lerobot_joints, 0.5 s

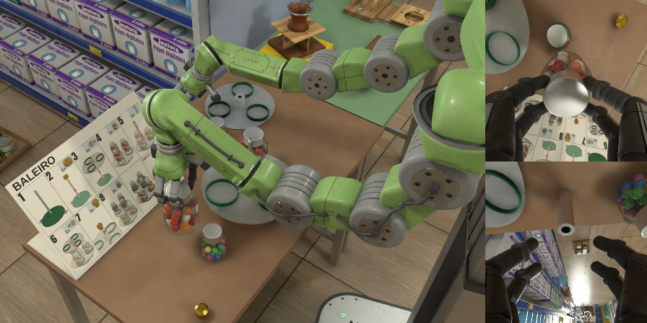R joints 8 40 9 42 151 73 87, 757 -321 131, 45 -20 -87, 39 92 -1, 66, tips 18 -41 147, 18 41 147, -18 41 147, -18 -41 147. L joints -9 21 38 58 104 165 21, 589 122 247, 0 0 -100, 4 100 0, 38, tips 19 27 146, 18 -27 146, -18 -26 146, -18 26 147. Torso joints 811. Base. Camera 206 823 1197, 21 -65 -73, -95 -31 0
{"right_j1.pos": 7.5, "right_j2.pos": 39.8, "right_j3.pos": 9.3, "right_j4.pos": 41.6, "right_j5.pos": 150.9, "right_j6.pos": 73.2, "right_j7.pos": 86.9, "right_grip.pos": 53, "right_thumb_x.pos": 18.3, "right_thumb_y.pos": -41.1, "right_thumb_z.pos": 146.6, "right_index_x.pos": 18.4, "right_index_y.pos": 41.3, "right_index_z.pos": 147.0, "right_middle_x.pos": -18.4, "right_middle_y.pos": 40.9, "right_middle_z.pos": 146.7, "right_ring_x.pos": -18.4, "right_ring_y.pos": -41.3, "right_ring_z.pos": 147.1, "left_j1.pos": -8.6, "left_j2.pos": 21.5, "left_j3.pos": 38.4, "left_j4.pos": 58.4, "left_j5.pos": 104.4, "left_j6.pos": 165.2, "left_j7.pos": 20.8, "left_grip.pos": 30, "left_thumb_x.pos": 18.7, "left_thumb_y.pos": 27.1, "left_thumb_z.pos": 146.4, "left_index_x.pos": 18.4, "left_index_y.pos": -27.1, "left_index_z.pos": 146.2, "left_middle_x.pos": -18.4, "left_middle_y.pos": -26.3, "left_middle_z.pos": 146.4, "left_ring_x.pos": -18.4, "left_ring_y.pos": 26.3, "left_ring_z.pos": 146.6, "t1.pos": 811.2, "forward.pos": 0.0, "left.pos": 0.0, "turn_left.pos": 0.0}

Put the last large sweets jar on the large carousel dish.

{"right_j1.pos": 7.5, "right_j2.pos": 39.6, "right_j3.pos": 9.4, "right_j4.pos": 41.8, "right_j5.pos": 150.9, "right_j6.pos": 73.3, "right_j7.pos": 86.9, "right_grip.pos": 53, "right_thumb_x.pos": 18.3, "right_thumb_y.pos": -41.0, "right_thumb_z.pos": 146.6, "right_index_x.pos": 18.4, "right_index_y.pos": 42.1, "right_index_z.pos": 147.0, "right_middle_x.pos": -18.4, "right_middle_y.pos": 41.1, "right_middle_z.pos": 146.6, "right_ring_x.pos": -18.4, "right_ring_y.pos": -41.6, "right_ring_z.pos": 147.1, "left_j1.pos": -23.8, "left_j2.pos": 29.5, "left_j3.pos": 17.7, "left_j4.pos": 69.2, "left_j5.pos": 113.2, "left_j6.pos": 155.3, "left_j7.pos": 44.4, "left_grip.pos": 19, "left_thumb_x.pos": 17.9, "left_thumb_y.pos": 10.4, "left_thumb_z.pos": 140.7, "left_index_x.pos": 18.4, "left_index_y.pos": -0.9, "left_index_z.pos": 137.0, "left_middle_x.pos": -18.4, "left_middle_y.pos": -0.5, "left_middle_z.pos": 137.3, "left_ring_x.pos": -18.4, "left_ring_y.pos": 1.9, "left_ring_z.pos": 137.3, "t1.pos": 811.3, "forward.pos": 0.0, "left.pos": 0.2, "turn_left.pos": 0.0}
